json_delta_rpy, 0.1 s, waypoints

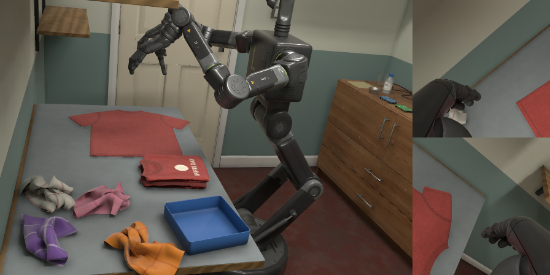R 489 -298 297, 0 0 -100, 100 0 0, 96, tips 15 -12 123, 21 106 124, 4 106 125, -13 107 122, -28 104 102. L 570 201 351, -1 0 -100, -100 0 1, 96, tips 15 12 123, 21 -106 124, 4 -106 125, -13 -107 122, -28 -104 102. Base. Camera 777 1721 784, -26 -88 -40, -96 23 13

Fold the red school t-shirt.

{"right": {"position": {"x": -0.1, "y": 0.3, "z": 1.4}, "rotation": {"roll": -0.1, "pitch": -0.1, "yaw": 0.0}}, "left": {"position": {"x": -0.3, "y": -0.1, "z": 0.8}, "rotation": {"roll": -0.1, "pitch": -0.3, "yaw": 0.0}}, "base": {"forward": -0.3, "left": -0.3, "turn_left": 0.0}}
